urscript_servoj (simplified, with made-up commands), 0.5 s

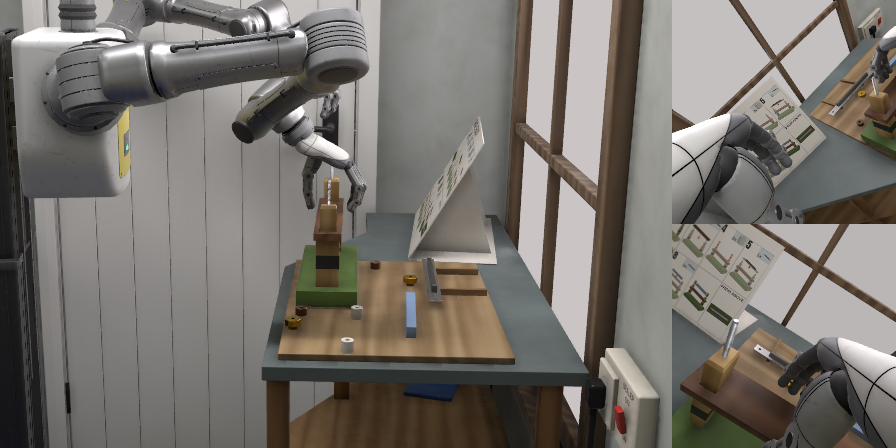R joints 97 33 -101 131 49 -83 138, 519 48 169, 1 11 -99, 99 -16 -1, 62, tips 12 12 134, 25 90 135, 7 90 136, -11 90 132. L joints 60 106 -55 134 90 -47 26, 520 376 305, 0 0 -100, -90 44 0, 48, tips 13 -19 134, 25 -83 136, 6 -83 135, -11 -83 131. Torso joints 718. Camera 232 -1849 609, 15 96 -25, 99 -15 1
right: servoj([1.7010, 0.5703, -1.7684, 2.2785, 0.8524, -1.4573, 2.4096])
right: rq_move(103)
right: set_thumb([0.012, 0.012, 0.134])
right: set_index([0.025, 0.090, 0.135])
right: set_middle([0.007, 0.090, 0.136])
right: set_ring([-0.011, 0.090, 0.132])
left: servoj([1.0438, 1.8574, -0.9598, 2.3462, 1.5650, -0.8159, 0.4482])
left: rq_move(138)
left: set_thumb([0.013, -0.019, 0.134])
left: set_index([0.025, -0.083, 0.136])
left: set_middle([0.006, -0.083, 0.135])
left: set_ring([-0.011, -0.083, 0.131])
set_torso([0.718])

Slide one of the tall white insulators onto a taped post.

right: servoj([1.8843, 0.7232, -1.6216, 2.3451, 1.0985, -1.4108, 2.2201])
left: servoj([1.1913, 1.5941, -0.9767, 2.4037, 1.5418, -0.9316, 0.4448])
left: rq_move(169)
left: set_thumb([0.015, -0.030, 0.133])
left: set_index([0.025, -0.072, 0.135])
left: set_middle([0.006, -0.077, 0.135])
left: set_ring([-0.011, -0.078, 0.131])
